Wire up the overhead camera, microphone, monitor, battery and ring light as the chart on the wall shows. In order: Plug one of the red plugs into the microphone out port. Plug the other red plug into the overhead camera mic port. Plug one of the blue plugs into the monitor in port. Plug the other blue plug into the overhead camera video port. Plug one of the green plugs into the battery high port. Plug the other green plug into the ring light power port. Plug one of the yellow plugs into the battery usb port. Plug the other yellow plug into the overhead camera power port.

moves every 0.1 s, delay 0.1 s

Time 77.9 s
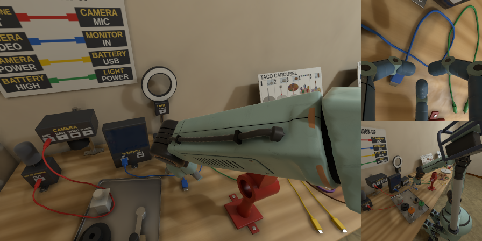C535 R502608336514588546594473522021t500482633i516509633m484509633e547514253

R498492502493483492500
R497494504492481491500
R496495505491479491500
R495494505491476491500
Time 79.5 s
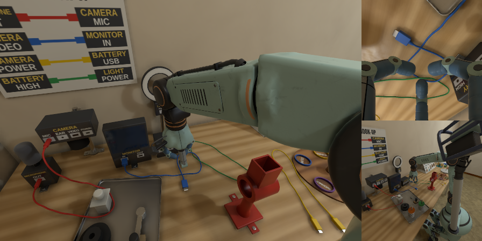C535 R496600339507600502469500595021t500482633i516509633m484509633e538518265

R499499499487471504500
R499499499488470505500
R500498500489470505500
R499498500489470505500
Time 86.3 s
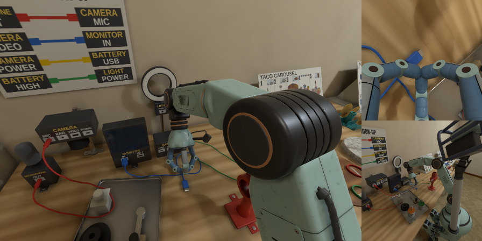C535 R500609331510582444422472445001t500490633i506503633m492504633e527532291

Rt500503498i496498497m505498497
R500500500t500503497i495497496m505497496
Rt500501497i497498497m503499496
Rt500495499i504502499m497502498
Rt500491500i509505499m492505499
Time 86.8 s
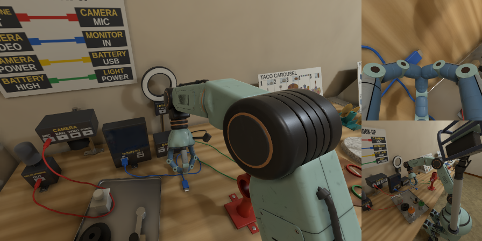C535 R500609331510582444422472445001t500490633i506503633m492504633e527532291

Rt500491500i510506500m492505500
hold
Rm497502500
hold
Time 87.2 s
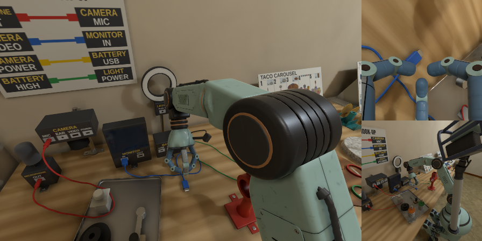C535 R500609331510582444422472445021t500481633i516509633m484509632e527532291

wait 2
R500490498501500501500
R500480499502499502500
R496477508502495501500
R491482519500492499500
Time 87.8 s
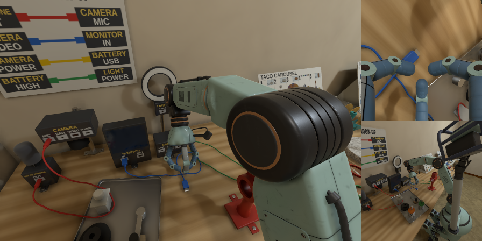C535 R500605331509583445422471444021t500481633i516509633m484509632e528531289

R494502517
R500520509498499499500
R504525502
R504522499500501500500
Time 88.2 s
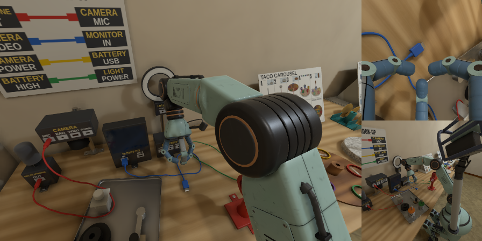C535 R498604337514583445426472439021t500481633i516509633m484509632e525536294

R502513499
R501504500500501500500
hold
hold
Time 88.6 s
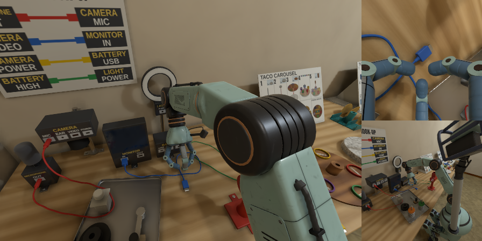C535 R499610337513582445425472440021t500481633i516509633m484509632e525536295

R502505490t500494500i505503500m495503500
R504510481t500492500i507504500m493504500
R505511477
R505513479
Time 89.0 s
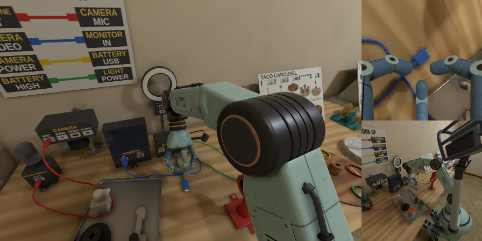C535 R500613331513582445425472440033t500475633i521512633m480512632e527533291

R503519488500501500500
R501523496
R500516500
hold
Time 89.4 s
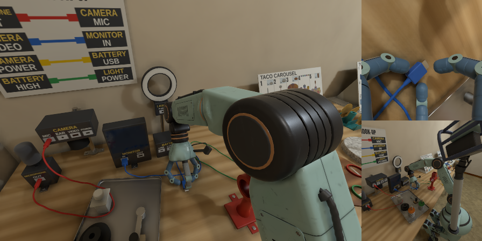C535 R501620327513582445425472441037t500474632i523513633m478513633e527532290

hold
Rm499500501
R499504500t500498502m498500501
R498502504
R497500507
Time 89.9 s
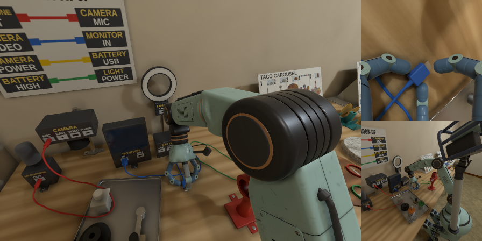C535 R501621327513583446424473441036t500475632i523513633m478514632e526533291

R497500509m498499501
R498501509t500498501
R499503506
R500505503
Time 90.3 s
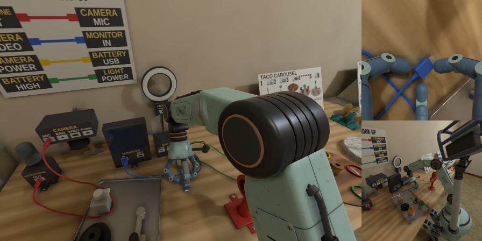C535 R500620330513583445424472441037t500474633i523513633m477513633e526534292

R500506501
hold
Rt500497501
R499505501499499501500m498499501
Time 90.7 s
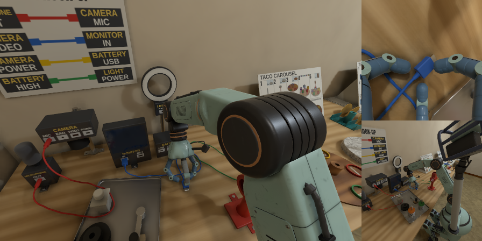C535 R500621331513583446424473441036t500475632i523513633m478514632e526534293

hold
Rt500504501i496498500m503497501
hold
R500504501t500505500i496497500m504497500
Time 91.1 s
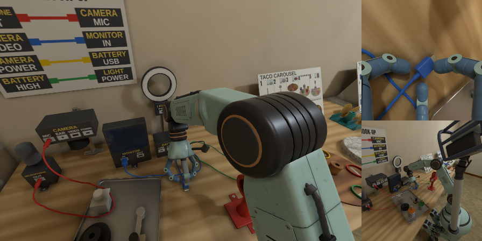C535 R500621331513583446424473440031t500477633i521512633m480512633e525534293

Rt500504500i496497500m504497500
Rt500504500i496497500m504497500
Ri495498500m504497500
Rt500504500i495498500m504497500
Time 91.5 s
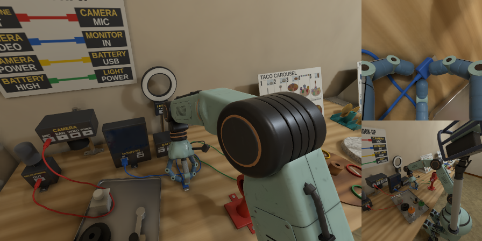C535 R500621331513583446424473440022t500480633i517509633m484510633e525534293

Rt500504500i495498500m504497500
Rt500504500i495497500m504497500
Rt500504500i495497500m504497500
Rt500502499i497498498m503498498
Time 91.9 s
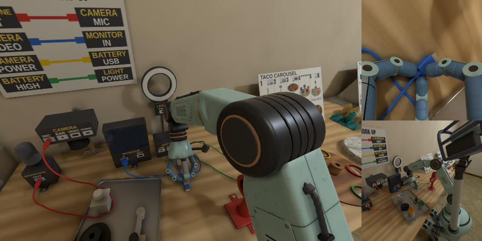C535 R500621331513583446425473440013t500484633i512507633m488507633e525535293

Rt500504498i494496496m506496496
hold
Rt500504498
R499501499
R499498499
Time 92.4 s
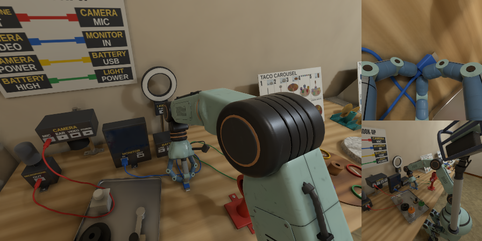C535 R500621331513583445425472440010t500484633i508505631m488507634e525535293

R500494499
R500488500t500503499i498499499m504498498
R500482501i498499499m504498498
R500476500m503498498
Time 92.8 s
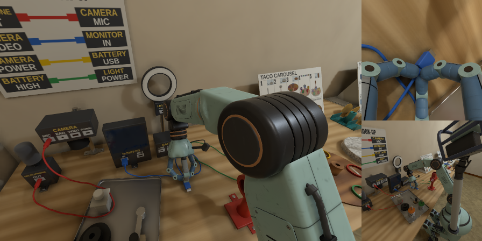C535 R500618331513583445425472440004t500487632i506503630m492505631e526534292

R500474500t500503499m503497498
R500484500
R500494500i498499500m504497498
Rt500503498
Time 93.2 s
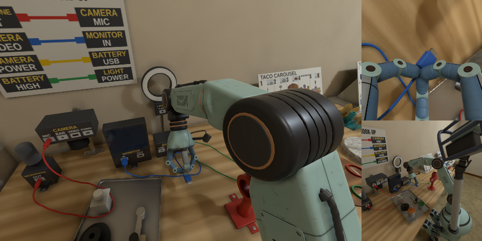C535 R500609331513583445425472440003t500488632i506503630m493505632e527532290

Ri497499499m504496497
hold
R500498500
R496487500502503499500
